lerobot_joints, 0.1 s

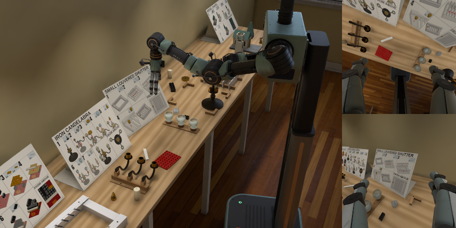R joints -30 39 116 -17 -6 140, 497 -326 280, 96 19 -23, 20 -98 0, 126, tips 0 -75 146, 12 74 147, -12 74 147. L joints 59 -19 55 -11 -115 102, 638 66 377, 0 0 -100, 0 -100 0, 126, tips 0 75 145, 12 -74 147, -12 -74 147. Torso joints 871. Base. Camera 244 1939 1424, 14 -83 -54, -99 -17 0
{"right_j1.pos": -30.1, "right_j2.pos": 38.6, "right_j3.pos": 115.8, "right_j4.pos": -16.6, "right_j5.pos": -5.9, "right_j6.pos": 140.3, "right_grip.pos": 100, "right_thumb_x.pos": 0.0, "right_thumb_y.pos": -74.9, "right_thumb_z.pos": 145.6, "right_index_x.pos": 11.5, "right_index_y.pos": 73.7, "right_index_z.pos": 146.7, "right_middle_x.pos": -11.5, "right_middle_y.pos": 73.7, "right_middle_z.pos": 146.7, "left_j1.pos": 58.5, "left_j2.pos": -19.0, "left_j3.pos": 55.2, "left_j4.pos": -10.8, "left_j5.pos": -114.7, "left_j6.pos": 101.8, "left_grip.pos": 100, "left_thumb_x.pos": 0.0, "left_thumb_y.pos": 75.2, "left_thumb_z.pos": 145.4, "left_index_x.pos": 11.5, "left_index_y.pos": -74.1, "left_index_z.pos": 146.5, "left_middle_x.pos": -11.5, "left_middle_y.pos": -74.1, "left_middle_z.pos": 146.5, "t1.pos": 870.8, "forward.pos": 0.0, "left.pos": 0.0, "turn_left.pos": 0.0}

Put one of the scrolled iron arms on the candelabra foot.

{"right_j1.pos": -31.4, "right_j2.pos": 30.0, "right_j3.pos": 114.8, "right_j4.pos": -14.8, "right_j5.pos": -12.6, "right_j6.pos": 143.0, "right_grip.pos": 100, "right_thumb_x.pos": 0.0, "right_thumb_y.pos": -74.9, "right_thumb_z.pos": 145.6, "right_index_x.pos": 11.5, "right_index_y.pos": 73.6, "right_index_z.pos": 146.8, "right_middle_x.pos": -11.5, "right_middle_y.pos": 73.6, "right_middle_z.pos": 146.8, "left_j1.pos": 58.6, "left_j2.pos": -19.0, "left_j3.pos": 55.1, "left_j4.pos": -10.8, "left_j5.pos": -114.7, "left_j6.pos": 101.8, "left_grip.pos": 100, "left_thumb_x.pos": 0.0, "left_thumb_y.pos": 75.2, "left_thumb_z.pos": 145.4, "left_index_x.pos": 11.5, "left_index_y.pos": -74.1, "left_index_z.pos": 146.5, "left_middle_x.pos": -11.5, "left_middle_y.pos": -74.1, "left_middle_z.pos": 146.5, "t1.pos": 870.9, "forward.pos": 0.0, "left.pos": 0.0, "turn_left.pos": 0.0}
